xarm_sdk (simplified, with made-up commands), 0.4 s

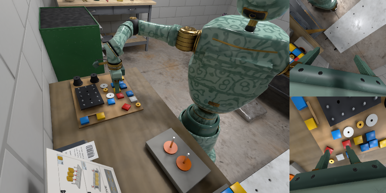R 351 -503 117, 0 1 -100, -75 -66 -1, 52. L 506 355 257, 0 0 -100, 0 100 0, 110. Base. Camera 882 -148 625, -70 -25 -67, -40 91 7
right.set_servo_cartesian([351.5, -502.6, 117.0, -179.5, 0.2, -49.0])
right.set_gripper_position(399)
left.set_servo_cartesian([506.0, 355.5, 257.4, 180.0, 0.0, -179.9])
left.set_gripper_position(850)
base.move(0.0, 0.0, 0.0)

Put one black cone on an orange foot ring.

right.set_servo_cartesian([310.4, -598.6, 107.8, -179.9, 0.0, -53.9])
left.set_servo_cartesian([506.3, 355.4, 257.2, 179.9, 0.0, -180.0])
